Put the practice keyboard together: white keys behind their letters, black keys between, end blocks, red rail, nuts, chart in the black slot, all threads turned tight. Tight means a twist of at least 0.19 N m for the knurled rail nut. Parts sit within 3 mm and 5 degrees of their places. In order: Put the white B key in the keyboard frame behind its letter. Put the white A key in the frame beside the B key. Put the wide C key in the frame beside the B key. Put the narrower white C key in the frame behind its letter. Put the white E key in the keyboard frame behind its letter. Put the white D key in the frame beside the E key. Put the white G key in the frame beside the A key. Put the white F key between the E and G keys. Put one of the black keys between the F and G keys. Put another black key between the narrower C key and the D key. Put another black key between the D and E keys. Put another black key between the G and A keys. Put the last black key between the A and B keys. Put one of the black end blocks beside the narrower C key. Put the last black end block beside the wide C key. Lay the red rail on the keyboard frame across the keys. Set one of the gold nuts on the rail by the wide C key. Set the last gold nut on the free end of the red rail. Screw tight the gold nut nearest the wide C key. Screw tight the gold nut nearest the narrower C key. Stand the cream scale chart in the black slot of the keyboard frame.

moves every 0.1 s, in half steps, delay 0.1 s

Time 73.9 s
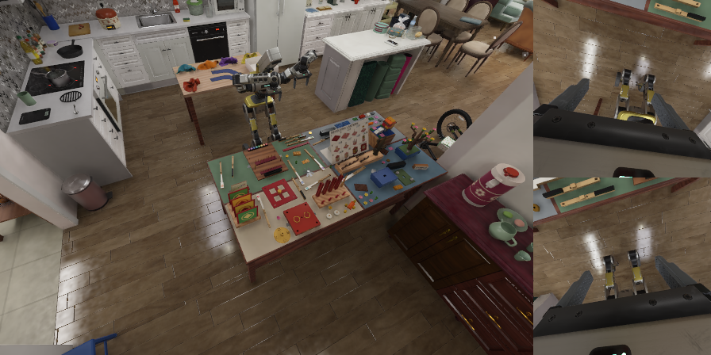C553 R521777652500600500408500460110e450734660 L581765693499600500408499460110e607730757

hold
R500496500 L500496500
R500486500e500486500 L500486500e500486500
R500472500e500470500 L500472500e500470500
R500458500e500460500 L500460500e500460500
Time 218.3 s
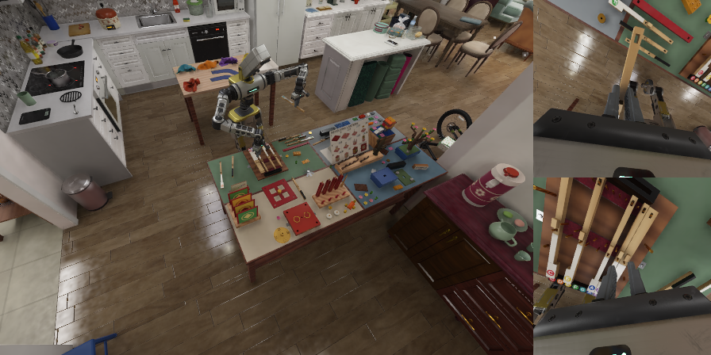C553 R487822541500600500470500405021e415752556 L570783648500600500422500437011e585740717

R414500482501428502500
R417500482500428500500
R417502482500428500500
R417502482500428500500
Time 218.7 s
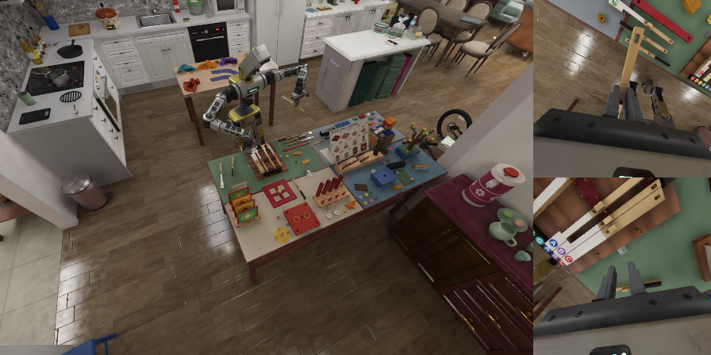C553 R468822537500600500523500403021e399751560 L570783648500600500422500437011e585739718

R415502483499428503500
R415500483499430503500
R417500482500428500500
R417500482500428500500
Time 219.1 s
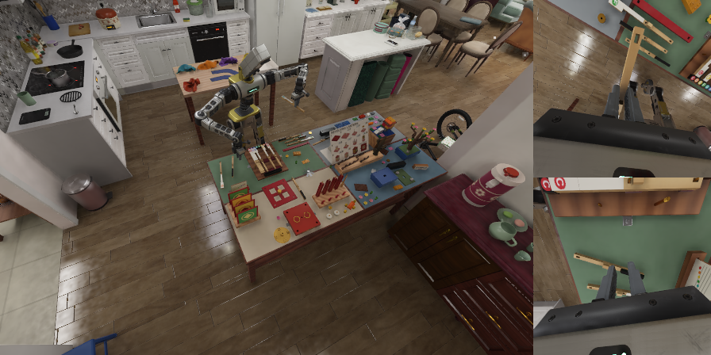C553 R450822533500600500570500428021e386751567 L570783648500600500422500437011e585739718

R415500483500428500500
R415500483500428500500
R417502482501430502500
R420512483501432502500
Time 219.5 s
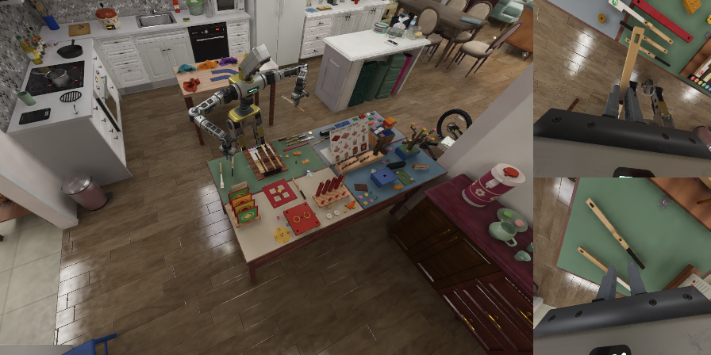C553 R431822529500600500597500474021e376751575 L570783648500600500422500437011e585739718

R425526484500436500500
R446546488498452501500
R468558494498472501500
R486550497500486500500
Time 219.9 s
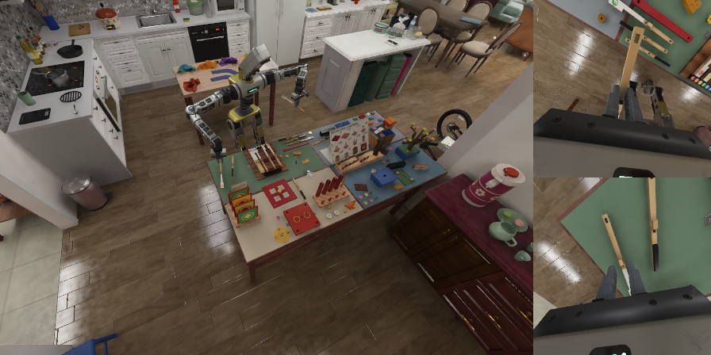C553 R417829526500600500599500515021e373751578 L570783648500600500422500437011e585739718

R496534498
R500518500
hold
hold
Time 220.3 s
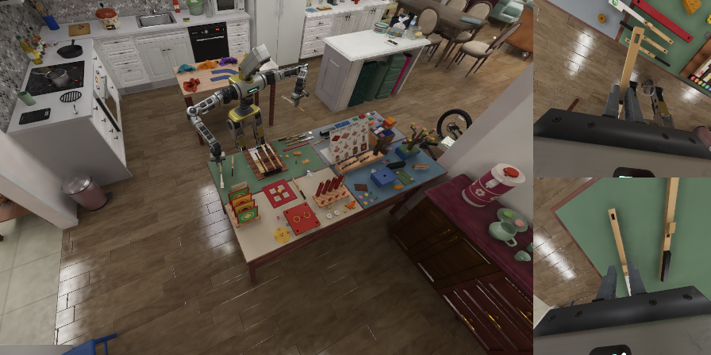C553 R416836526500600500598500518021e374752577 L570783648500600500422500437011e585739718

hold
hold
R501508502
R501520502500502500500
R501532502
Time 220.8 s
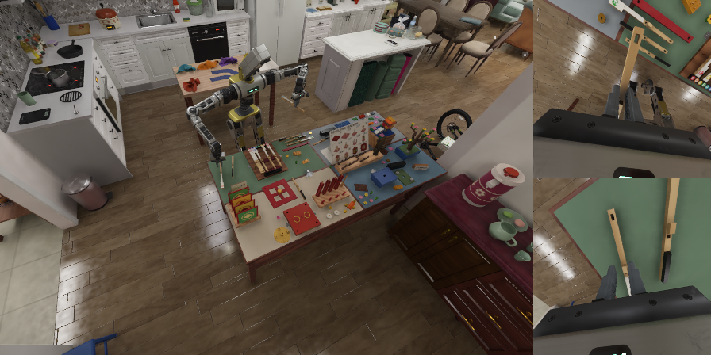C553 R416838526500600500598500518021e375752576 L570783648500600500422500437011e585739718

R500538500
R500540500e514502485
R500538500
R502532499
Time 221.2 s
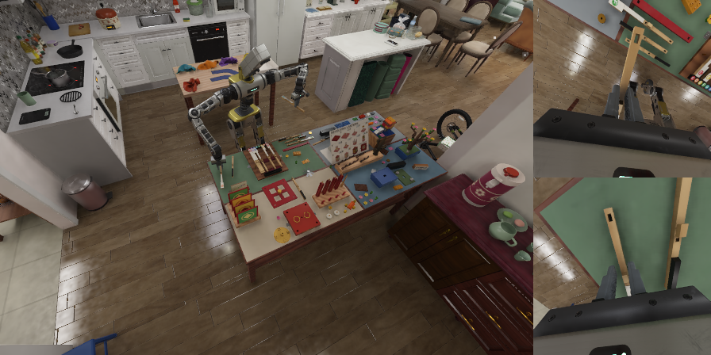C553 R417846526500600500598500517021e378753574 L570783648500600500422500437011e585739718

R498526501
R500512500
hold
hold
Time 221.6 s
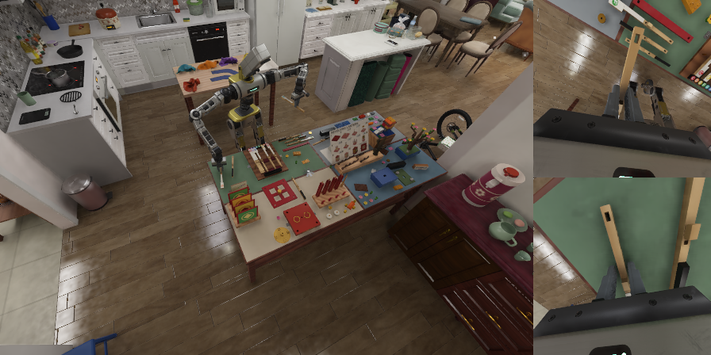C553 R416850526500600500598500517021e379754573 L570783648500600500422500437011e585739718

R500500500500500500479
hold
hold
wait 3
R500488500
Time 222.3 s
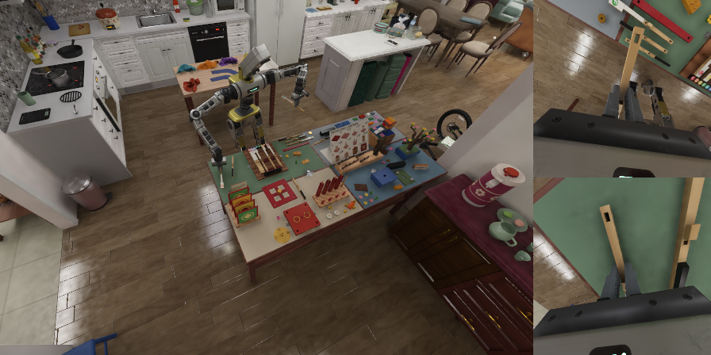C553 R416850526500600500598500517011e379754573 L570783648500600500422500437011e585739718

R500472500
R500446500
R500424500
R504410500500504500500
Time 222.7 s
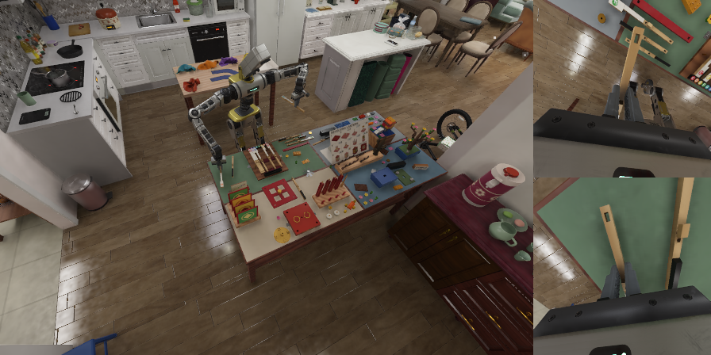C553 R416841526500600500598500517011e375752576 L570783648500600500422500437011e585739718

R514410503500510500500
R535426507500526500500
R556446511500544500500
R574470514500556500500
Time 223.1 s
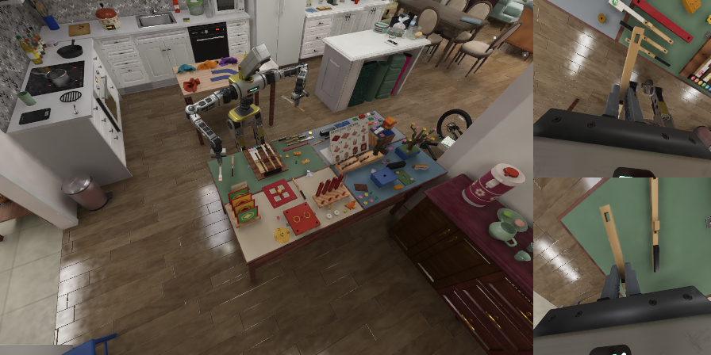C553 R422823527500600499600500503011e374750577 L570783648500600500422500437011e585739718

R585488517500564500500
R587498520502570499500
R587500520502570499500e546498461
R589500519500570500500e551494460
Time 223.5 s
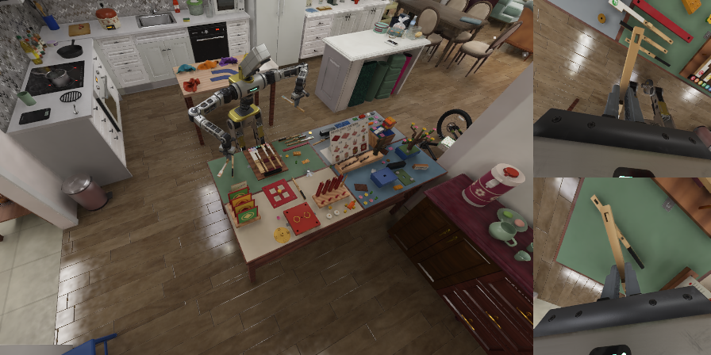C553 R440821531500600500589500455011e383751569 L570783648500600500422500437011e585739718

R589500519500570500500e556496462
R589500519499570498500
R587498517499570498500
R587500520502570499500
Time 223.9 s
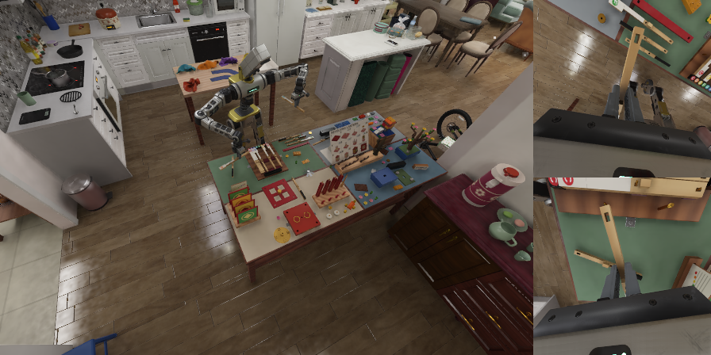C553 R459821536500600499555500417011e396750562 L570783648500600500422500437011e585739718

R587500520502570499500
R587500520500570500500
R587498517500568500500
R587498517499568498500e577498484
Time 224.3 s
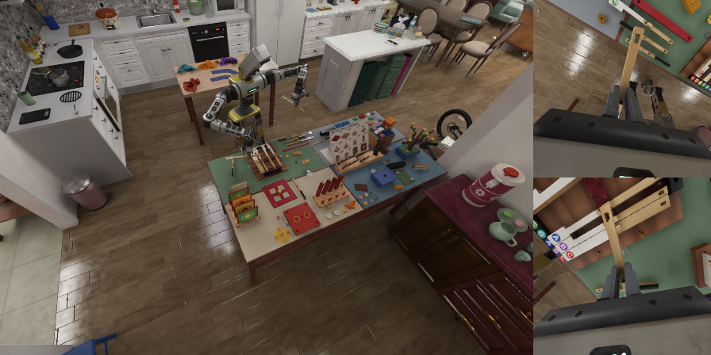C553 R479821540500600500506500400011e412752556 L570783648500600500422500437011e585739718

R587500520499570498500e582494488
R587500520500570500500e585502493
R586500518500570500500
R586500518500570500500
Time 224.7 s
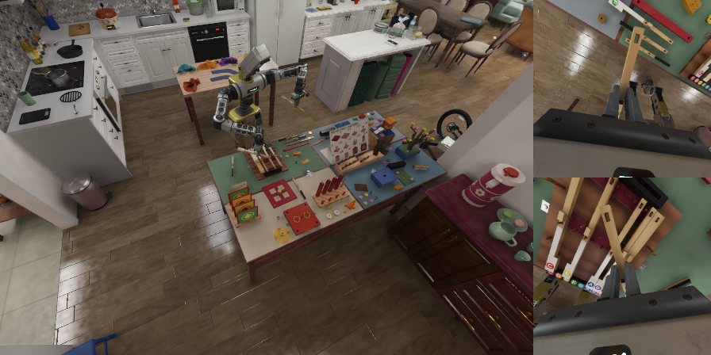C553 R498821545499600500455500411011e430752555 L570783648500600500422500437011e585739718

R586500518499568498500
R583510518499566498500
R575524516500560500500
R554544512500542500500e562520518
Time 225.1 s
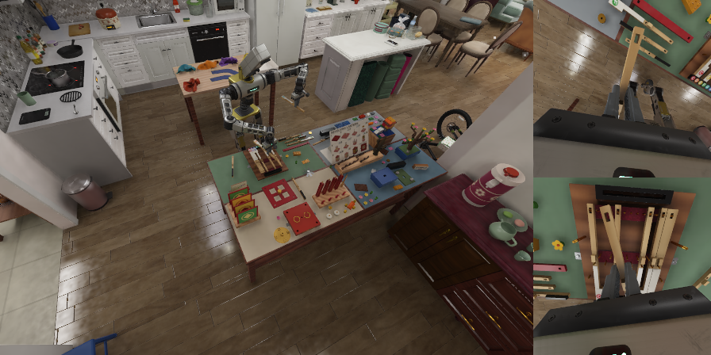C553 R516822549500600500417500444011e448755558 L570783648500600500422500437011e585739718

R532554506499526498500
R513548502499512498500
R503532501
R500516500
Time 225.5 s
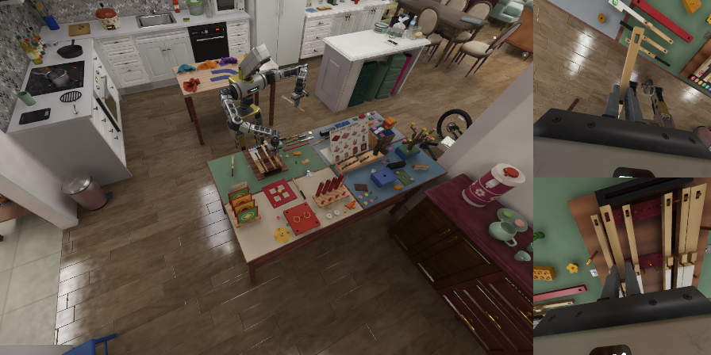C553 R522833550500600500409500459011e453760561 L570783648500600500422500437011e585739718

R500504500
hold
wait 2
R500502500
R500506500
